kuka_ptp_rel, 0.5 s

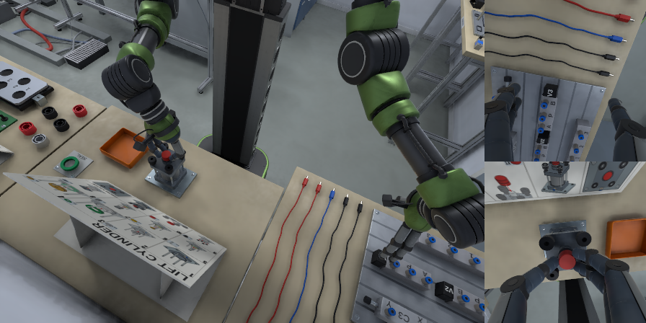R joints -20 4 92 33 -79 115, 470 -19 133, -1 -5 -100, -11 -99 5, 20, tips 0 -18 145, 12 19 147, -12 19 147. L joints 41 33 51 -27 -113 -45, 442 594 140, 0 0 -100, -100 0 0, 126, tips 0 75 145, 12 -74 147, -12 -74 147. Torso joints 845. Base. Camera 807 267 726, -56 -12 -82, -35 93 10

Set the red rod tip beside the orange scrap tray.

R: PTP_REL {A1 0.07, A2 -0.04, A3 2.14, A4 -0.19, A5 -1.77, A6 1.09}
R: GRIP(0.9)
R: SET_thumb({thumb_x 0.0, thumb_y 15.4, thumb_z -6.0})
R: SET_index({index_x 0.0, index_y -13.4, index_z -4.1})
R: SET_middle({middle_x 0.0, middle_y -13.4, middle_z -4.1})
L: PTP_REL {A1 0.02, A2 -0.14, A3 0.29, A4 -0.02, A5 -0.09, A6 -0.08}
